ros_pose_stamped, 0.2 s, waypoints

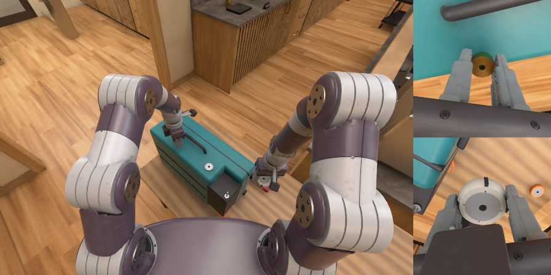R 320 -218 362, -1 2 -100, 0 -100 -2, 55. L 489 127 368, 0 0 -100, -92 -40 0, 26. Base. Camera 16 0 1040, 60 0 -80, 0 -100 0
right_pose: {position: {x: 0.3205, y: -0.2178, z: 0.3622}, orientation: {x: -1.000, y: 0.001, z: 0.004, w: 0.008}}
right_gripper: {position: 0.0554}
left_pose: {position: {x: 0.4892, y: 0.1272, z: 0.3682}, orientation: {x: -0.837, y: 0.547, z: 0.002, w: 0.000}}
left_gripper: {position: 0.0262}
base: {forward: 0.0000, left: 0.0000, turn_left: 0.000}

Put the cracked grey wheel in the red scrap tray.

right_pose: {position: {x: 0.3420, y: -0.2641, z: 0.3409}, orientation: {x: -1.000, y: 0.000, z: 0.000, w: 0.000}}
right_gripper: {position: 0.0455}
left_pose: {position: {x: 0.4894, y: 0.1275, z: 0.3682}, orientation: {x: -0.837, y: 0.547, z: 0.002, w: 0.001}}
left_gripper: {position: 0.0002}
